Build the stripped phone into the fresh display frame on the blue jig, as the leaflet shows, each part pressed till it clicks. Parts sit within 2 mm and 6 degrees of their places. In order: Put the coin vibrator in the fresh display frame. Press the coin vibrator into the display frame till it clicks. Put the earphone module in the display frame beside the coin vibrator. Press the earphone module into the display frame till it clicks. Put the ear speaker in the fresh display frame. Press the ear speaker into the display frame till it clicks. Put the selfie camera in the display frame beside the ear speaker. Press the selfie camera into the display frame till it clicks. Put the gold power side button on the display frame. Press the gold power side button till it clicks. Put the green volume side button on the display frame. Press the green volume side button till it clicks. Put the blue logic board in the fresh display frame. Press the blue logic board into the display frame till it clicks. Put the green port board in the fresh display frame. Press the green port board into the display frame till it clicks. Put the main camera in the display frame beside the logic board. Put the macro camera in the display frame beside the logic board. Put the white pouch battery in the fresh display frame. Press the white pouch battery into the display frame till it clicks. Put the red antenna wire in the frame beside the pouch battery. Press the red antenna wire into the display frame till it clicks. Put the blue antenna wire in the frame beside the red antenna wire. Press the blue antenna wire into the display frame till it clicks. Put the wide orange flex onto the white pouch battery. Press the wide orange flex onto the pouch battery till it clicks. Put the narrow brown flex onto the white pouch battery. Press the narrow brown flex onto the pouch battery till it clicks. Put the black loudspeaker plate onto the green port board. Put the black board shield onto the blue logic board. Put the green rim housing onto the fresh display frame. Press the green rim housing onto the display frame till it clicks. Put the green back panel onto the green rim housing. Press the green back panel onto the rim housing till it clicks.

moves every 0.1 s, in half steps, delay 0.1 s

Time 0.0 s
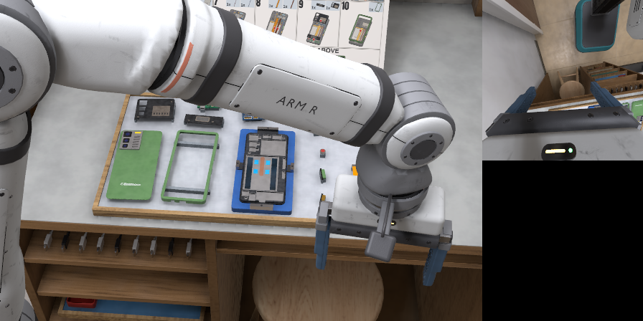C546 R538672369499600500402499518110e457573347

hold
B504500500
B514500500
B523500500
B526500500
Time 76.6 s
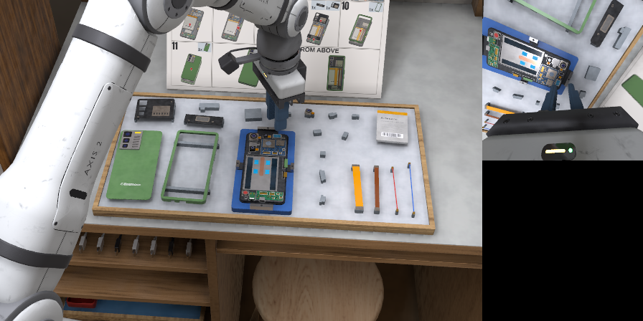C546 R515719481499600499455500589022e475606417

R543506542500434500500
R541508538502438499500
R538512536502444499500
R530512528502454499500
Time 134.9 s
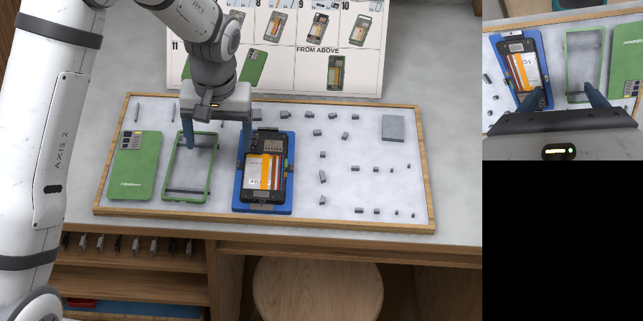C546 R487719465500600500400500509085e460591407

R455514483498502501500
R474514490
R487512495
R495508498
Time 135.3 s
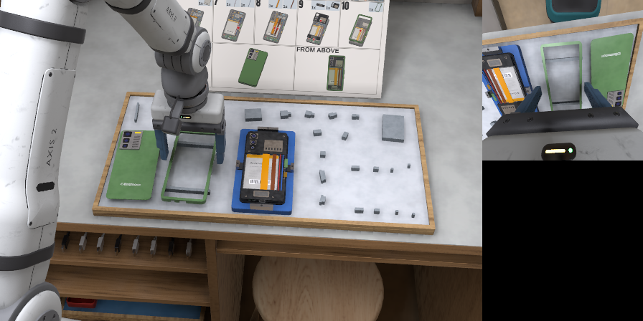C546 R478722461500600499401500510085e456590407

hold
hold
hold
R502506499
R500512500
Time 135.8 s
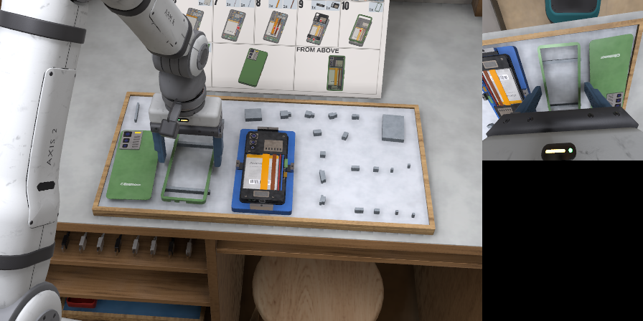C546 R477723461500600499401500510085e456590408

R500512500
R500508500
hold
R500502500
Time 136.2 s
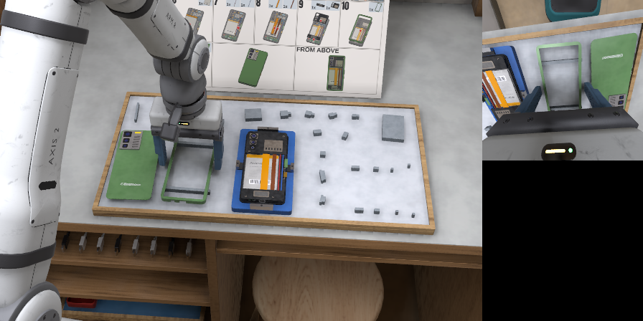C546 R477725461500600499401500510085e457591409

R500500500502500499460
R500500500502500499460
R500500500500500500460
R500500500500500500460
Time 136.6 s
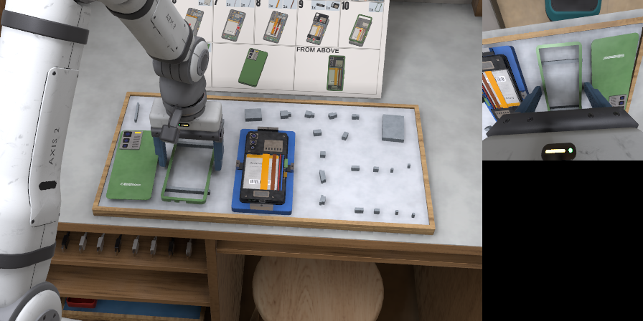C546 R477725461500600500401500510083e457591409

R500500500500500500460
R500500500500500500490
R500498500500500500490
R500492500500500500490
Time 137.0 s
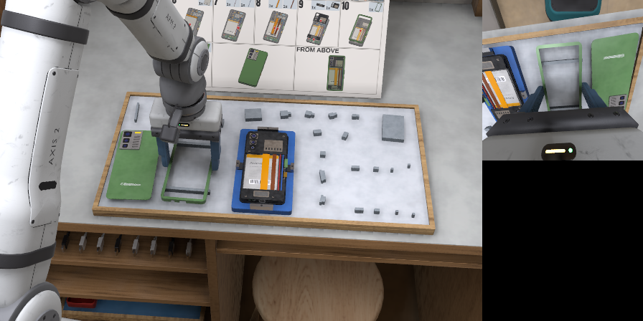C546 R477725461500600500401500510075e457591409

R504484498
R519474498
R541470499
R569474498500498500500
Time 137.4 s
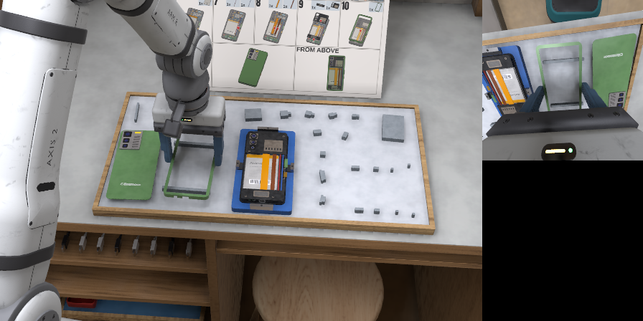C546 R479721461500600500401500510075e457590407

R592484496
R600494494500498500500
R597502496500498500500
R580510497499496498500
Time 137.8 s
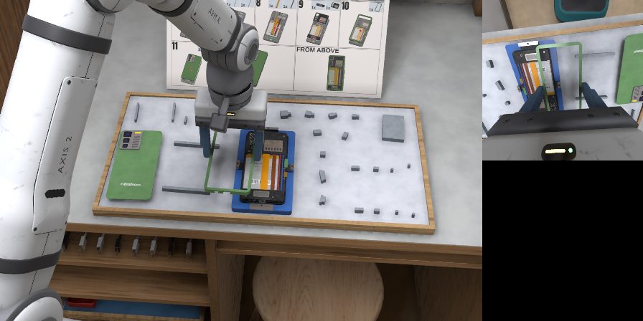C546 R498719460499600500400499509075e464591405

R560514497
R537514499
R517512499
R506508499
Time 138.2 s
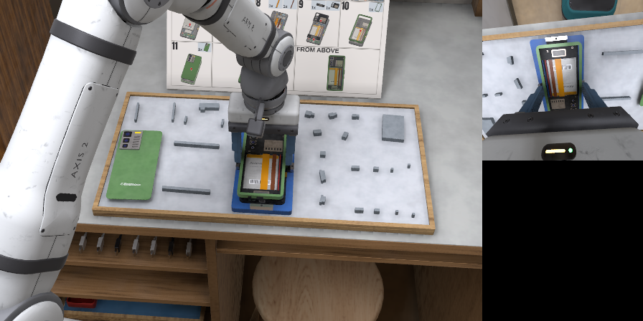C546 R509721460500600499400500507075e472595406

hold
R500500500
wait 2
R500504500
R500508500
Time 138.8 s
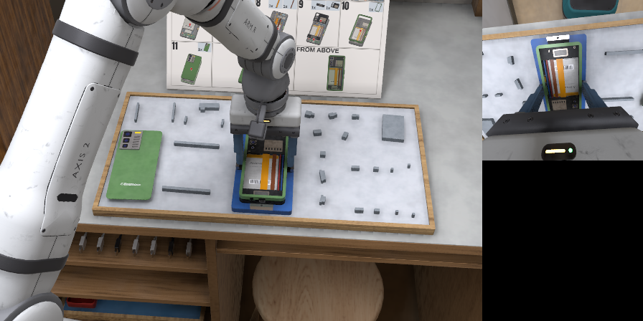C546 R509722460500600500400500507075e472596407

R500508500
R499506498500500500510
R499504498500500500504
hold
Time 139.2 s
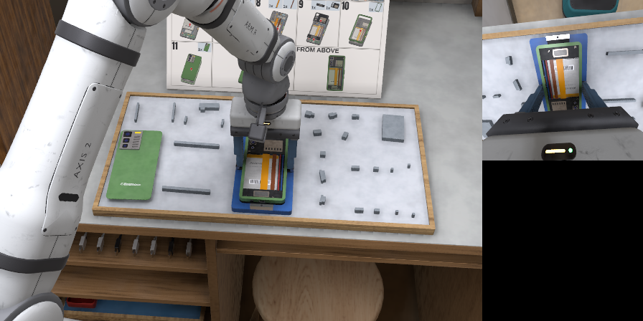C546 R509724460500600500400500507075e473596407

R500500500
hold
R500494500
R500490500500500500483
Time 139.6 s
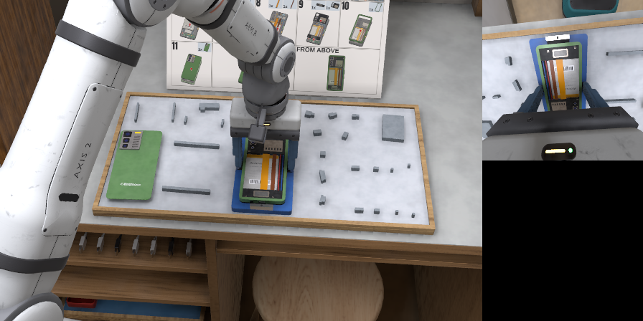C546 R509724460500600500400500507079e473596407

R500490500
hold
hold
hold
R500504500
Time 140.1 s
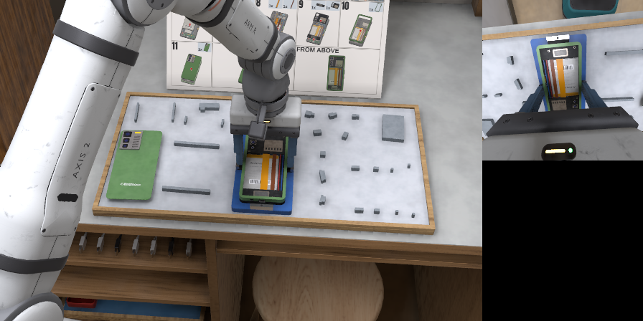C546 R509722460500600500400500507075e472596407

R500508500
R500512500
R500514500
R500518500
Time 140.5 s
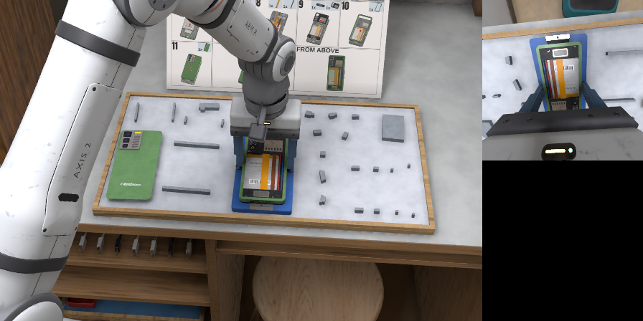C546 R509724460500600500400500507075e473596407

R500524500
hold
R500522500
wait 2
R500502500
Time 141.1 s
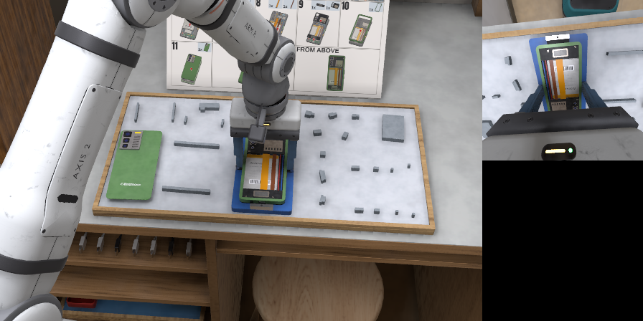C546 R509724460500600500400500507075e473597408

R496484500500500500511
R478472501
R455462503
R417470505499500503500
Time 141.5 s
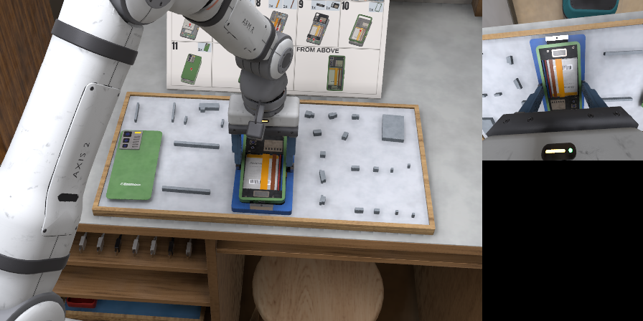C546 R507721460500600500400500507081e472595406

R400484507
R391492505498498501500
R386494505500498500500
R386498505500498500500
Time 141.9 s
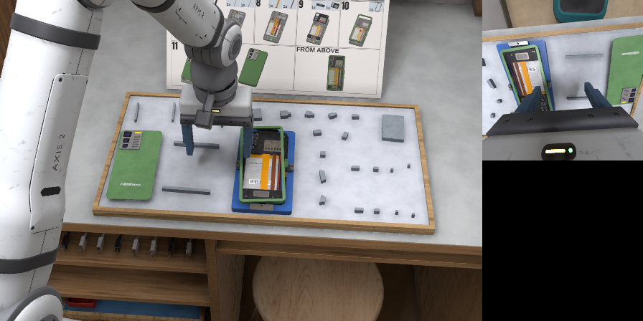C546 R486718461500600499400500506086e461589405

R389504506501498502500
R393510506
R401514505501498502500
R418516504
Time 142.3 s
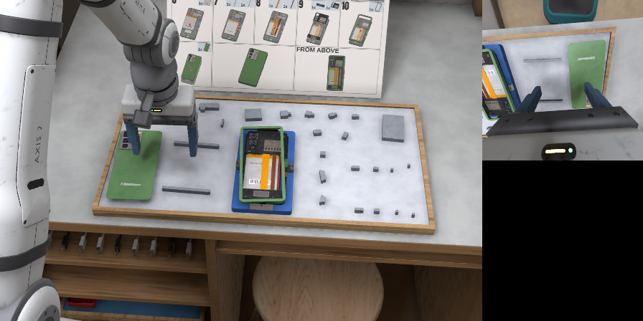C546 R464719462500600500400500505086e450587405

R440518503500498500500
R464518503
R483516501
hold
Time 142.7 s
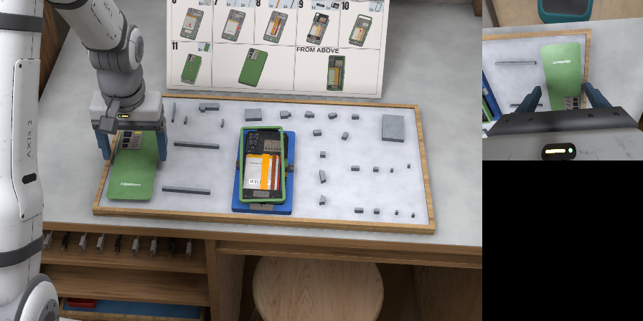C546 R453722463501600500400501504086e444588408

hold
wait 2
R498500501
R502494499
R508484499
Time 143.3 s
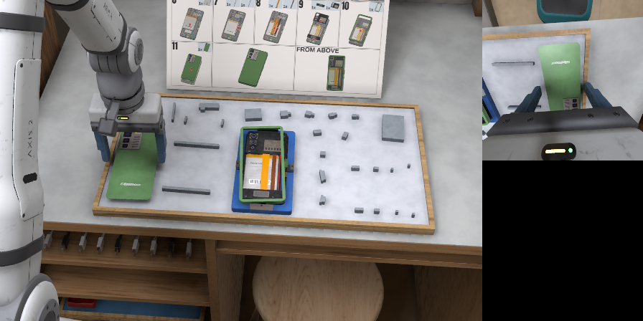C546 R453723463500600500400500504086e444588409

R527476497
R549474496502498499500
R571476497504498498500
R587480494504498498500
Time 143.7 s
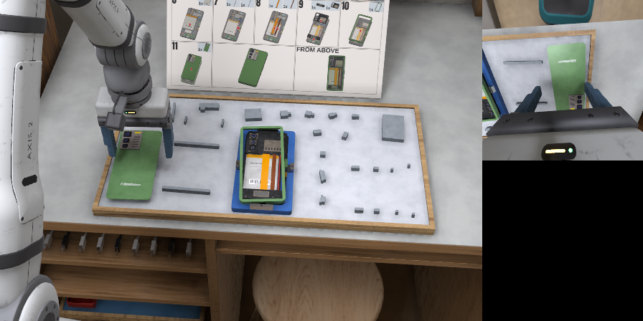C546 R458719462500600500400500503086e446586406

R600484493503500497500
R604490493503500497500
R602496494505498496500
R602500494
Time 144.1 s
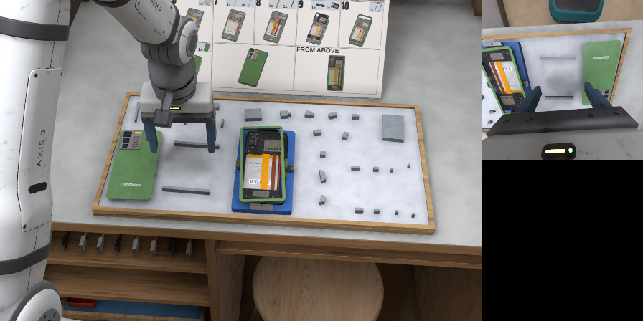C546 R477715461502600503400502503086e454586402

R600502494503498497500
R595506492503498497500
R580512493503498497500
R564514496503500497500
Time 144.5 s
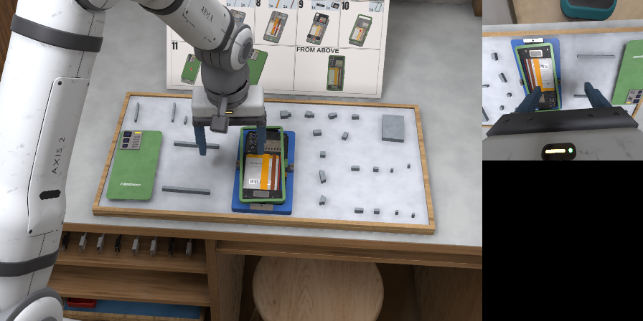C546 R497716460503600505400503501086e464588402

R543514498
R524512500501500497500
R510508498
hold
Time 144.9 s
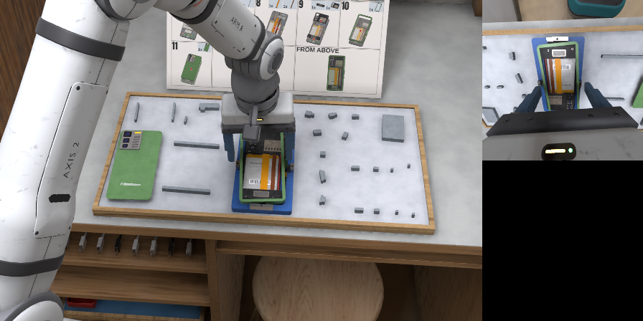C546 R507719459504600507400504501086e469591403

R500502500
hold
R500500500
R500502500501500502500
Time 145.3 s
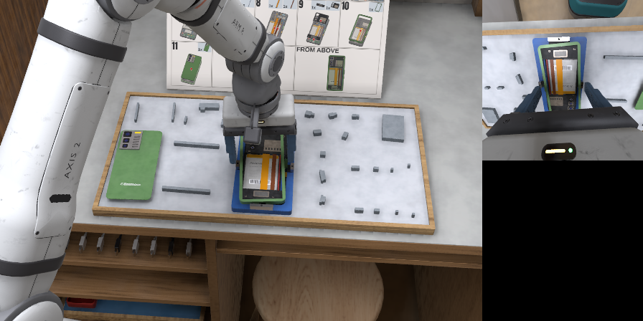C546 R508720459505600507400505501086e469592403

R500510500502500504500
R500516500502498505500
R500512500
R500506500
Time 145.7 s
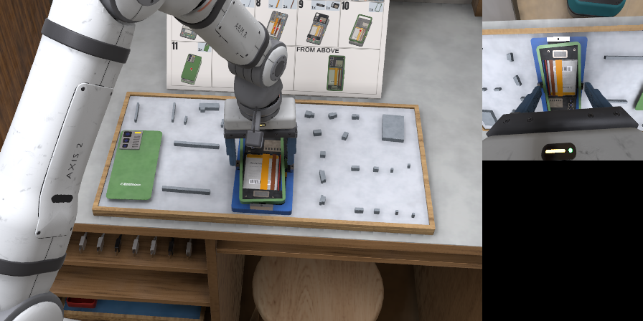C546 R507722459503600507400503500086e471593404

hold
hold
R500500500500500500460
R500500500500500500460
